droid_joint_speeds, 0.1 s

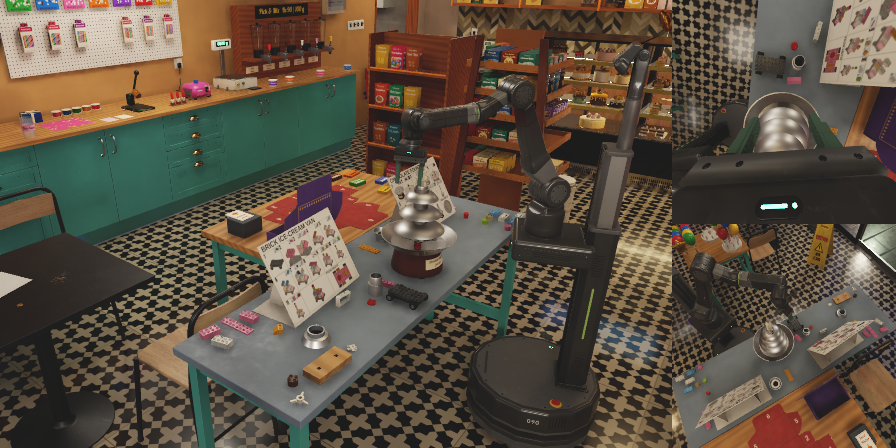R joints -33 35 59 8 80 128, 566 293 408, 1 16 -99, 100 -10 0, 70. Torso joints 531. Base. Camera 262 2199 1093, 26 -87 -41, -96 -29 0

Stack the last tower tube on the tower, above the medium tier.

[-0.16, 0.45, -0.08, -0.14, -0.33, 0.15, 0.36, 0.000, 0.000, 0.000, 0.00]
